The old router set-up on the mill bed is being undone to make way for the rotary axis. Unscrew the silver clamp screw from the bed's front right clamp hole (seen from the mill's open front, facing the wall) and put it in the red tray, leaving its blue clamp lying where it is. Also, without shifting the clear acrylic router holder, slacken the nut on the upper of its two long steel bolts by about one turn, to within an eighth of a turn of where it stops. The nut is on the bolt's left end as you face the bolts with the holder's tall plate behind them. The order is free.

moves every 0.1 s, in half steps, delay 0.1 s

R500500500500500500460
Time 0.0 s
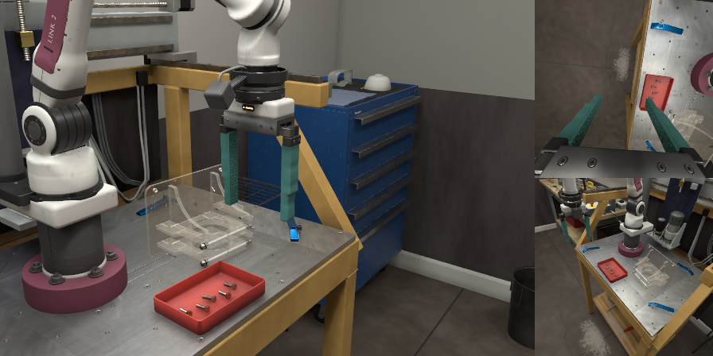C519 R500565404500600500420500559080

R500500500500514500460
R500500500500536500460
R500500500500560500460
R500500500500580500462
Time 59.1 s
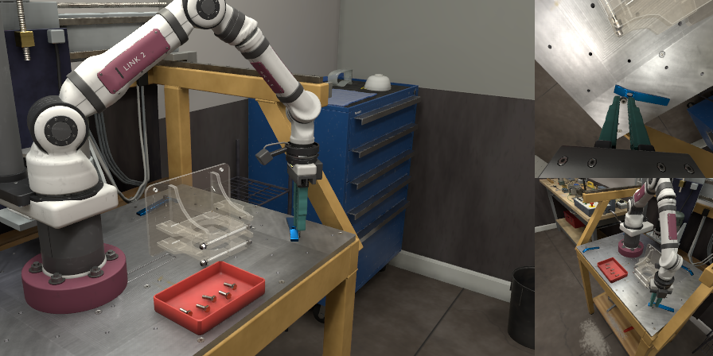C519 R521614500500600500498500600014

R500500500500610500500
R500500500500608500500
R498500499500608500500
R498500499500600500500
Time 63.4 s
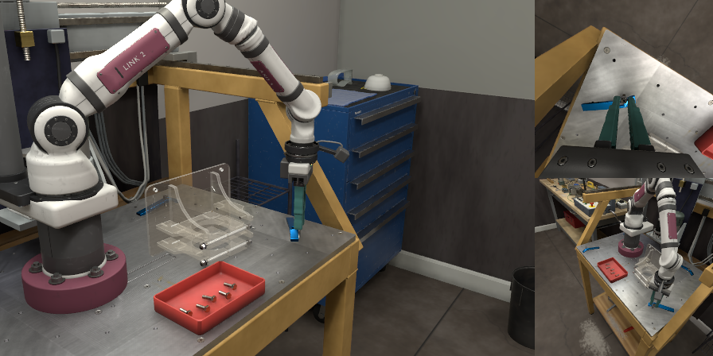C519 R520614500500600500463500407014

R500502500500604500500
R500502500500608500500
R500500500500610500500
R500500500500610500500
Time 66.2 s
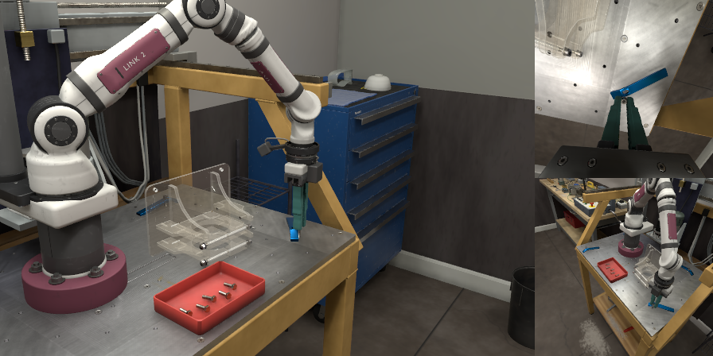C519 R521614499500600500526500597010

R500500500500390500500
R500500500500390500500
R500500500500390500500
R500500500500390500500
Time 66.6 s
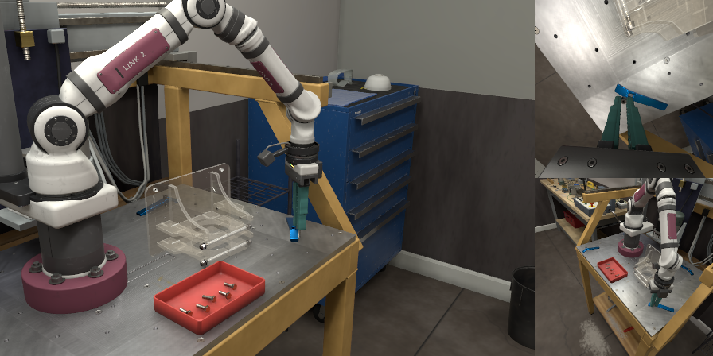C519 R521614499500600500446500584010

R500500500500390500500
R500500500500390500500
R500498500500388500500
R500498500500388500500
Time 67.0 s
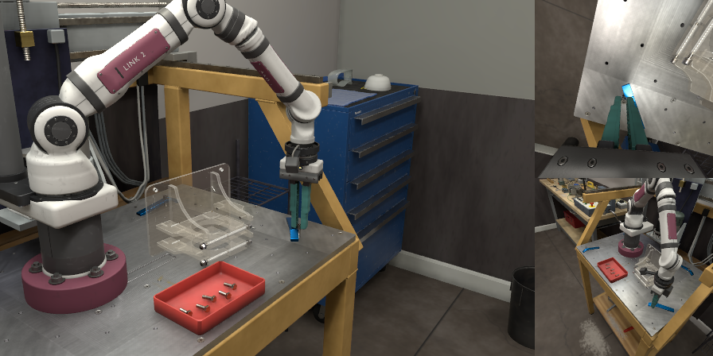C519 R520614500500600500401500517010

R500498500500390500500
R500498500500390500500
R500496500500388500500
R498496499500388500500
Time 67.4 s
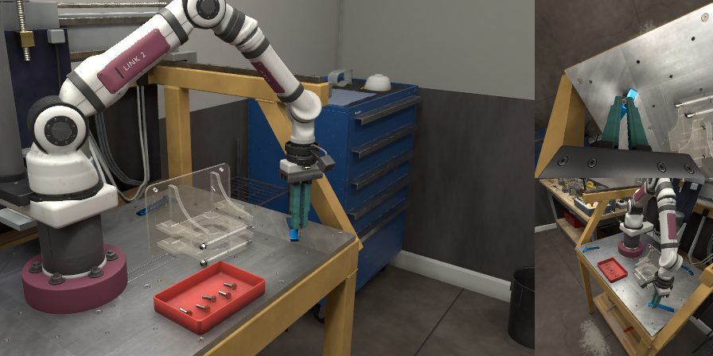C519 R520614500500600500421500438010

R498496499500390500500
R500496500500398500500
R500494500500412500500
R500494500500446500500
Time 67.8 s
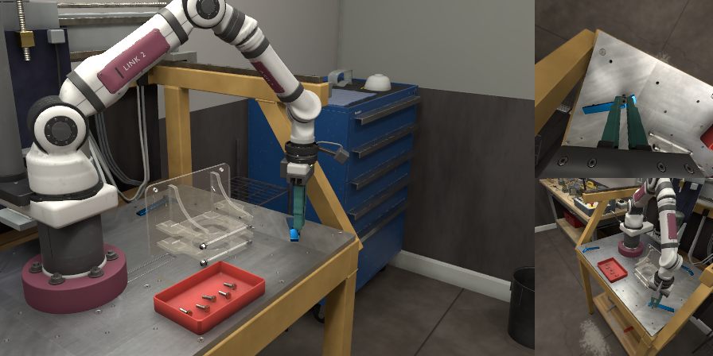C519 R520614499500600500485500401010

hold
hold
hold
R500500500500500500500
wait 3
R500498500500504500510
R500496500500514500504
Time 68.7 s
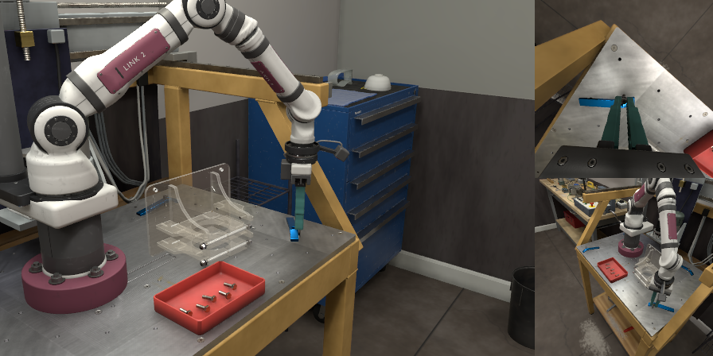C519 R520614499500600500493500400010

R500498500500542500500
R498502499500574500500
R500502500500594500500
R500502500500604500500
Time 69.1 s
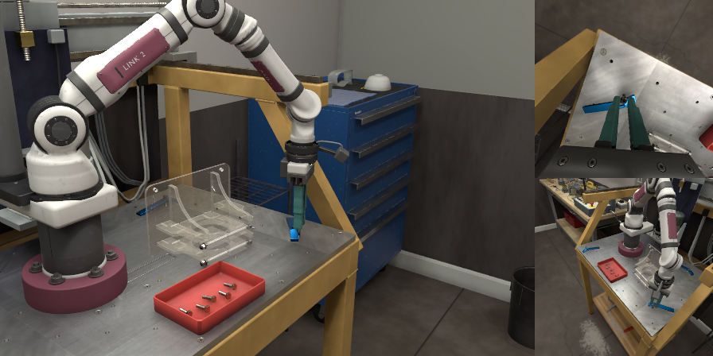C519 R520614499500600500455500411014

R500502500500608500500
R500500500500610500500
R502500501500610500500
R502500501499608502500
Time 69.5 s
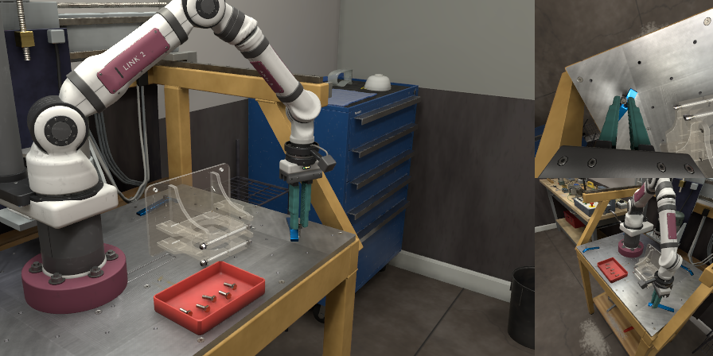C519 R520614499500600501404500472014

R500500500499608502500
R500500500500608500500
R500500500500608500500
R500500500500608500500
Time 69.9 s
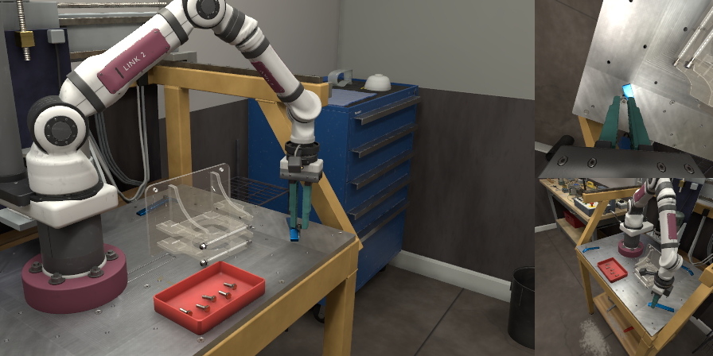C519 R521614500500600500414500551014

R500500500500608500500
R500500500500608500500
R501500498500610500500
R501500498500610500500
